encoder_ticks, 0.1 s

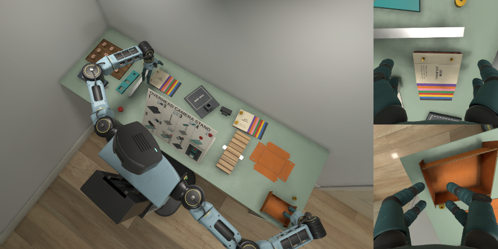R joints 90 103 -99 72 -85 77 68, 296 -688 850, 9 -1 -100, 16 99 0, 35, tips 19 -26 131, 19 26 131, -19 26 131, -19 -26 131. L joints 98 65 -111 83 -85 77 22, 501 417 837, 0 0 -100, 100 10 0, 112, tips 19 76 125, 19 -76 125, -19 -76 125, -19 76 125. Torso joints 628. Base. Camera 84 -212 2009, 22 20 -95, 62 -79 -2
3071,3217,920,2865,1080,2923,2820,35,19,-26,131,19,26,131,-19,26,131,-19,-26,131,3164,2782,783,2987,1084,2925,2301,112,19,76,125,19,-76,125,-19,-76,125,-19,76,125,628,0,0,2048

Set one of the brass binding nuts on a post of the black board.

3070,3212,918,2859,1082,2922,2818,36,19,-26,131,19,26,131,-19,26,131,-19,-26,131,3163,2781,782,2988,1083,2925,2304,112,19,76,125,19,-77,125,-19,-77,125,-19,76,125,628,20,-28,2094
